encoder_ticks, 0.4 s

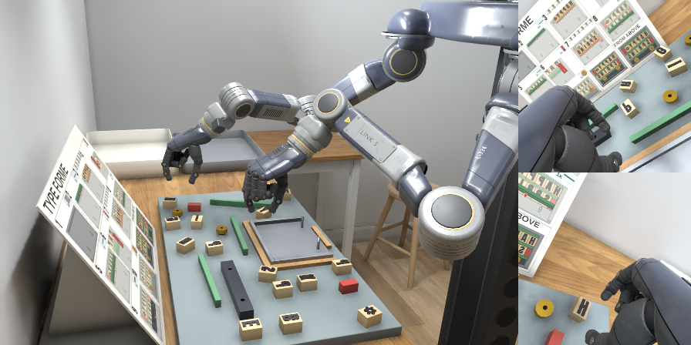R joints 35 56 -64 77 19 -72 47, 654 -237 100, 11 -4 -99, 95 -28 12, 26, tips 15 18 125, 16 74 126, 6 44 74, -10 40 66, -21 39 60. L joints 21 54 -72 102 17 -91 59, 518 33 128, 10 0 -100, -100 2 -10, 16, tips 15 -25 125, 16 -67 126, 6 -43 75, -10 -40 66, -21 -39 60. Torso joints 587. Base. Camera 756 858 518, -25 -90 -35, -97 26 3
2449,2688,1318,2926,2262,1228,2580,26,15,18,125,16,74,126,6,44,74,-10,40,66,-21,39,60,2286,2657,1231,3207,2236,1009,2715,16,15,-25,125,16,-67,126,6,-43,75,-10,-40,66,-21,-39,60,587,0,0,2048

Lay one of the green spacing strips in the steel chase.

2412,2691,1321,2834,2251,1305,2584,24,15,20,125,15,73,125,7,44,75,-10,41,66,-20,39,60,2153,2647,1207,3032,2162,1126,2793,0,16,-40,121,17,-53,122,6,-43,72,-10,-40,64,-21,-39,59,586,0,0,2048
